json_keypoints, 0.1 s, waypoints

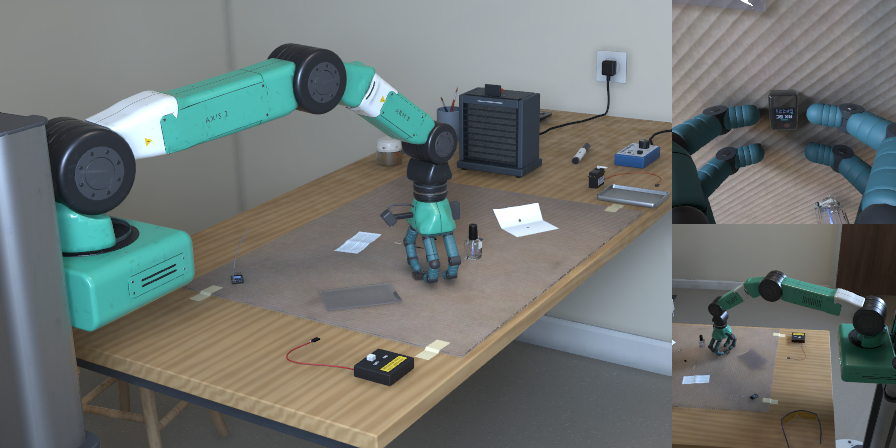R 687 -173 -2, 0 0 -100, 61 79 0, 34, tips 18 -25 131, 18 25 130, -18 25 130, -18 -25 131. Camera -916 -1122 752, 77 55 -33, 57 -82 -4
{"arm": {"points": [686.4, -173.1, 117.7, 670.1, -194.9, -2.3, 703.2, -151.6, -2.3], "thumb": [18.4, -25.3, 130.5], "index": [18.4, 25.1, 130.2], "middle": [-18.4, 24.9, 130.5], "ring": [-18.4, -24.9, 130.6]}}

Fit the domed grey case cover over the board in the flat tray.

{"arm": {"points": [686.1, -173.2, 117.6, 676.9, -186.1, -2.4, 696.6, -160.4, -2.4], "thumb": [18.4, -13.3, 130.5], "index": [18.4, 13.1, 130.3], "middle": [-18.4, 12.8, 130.5], "ring": [-18.4, -12.9, 130.6]}}
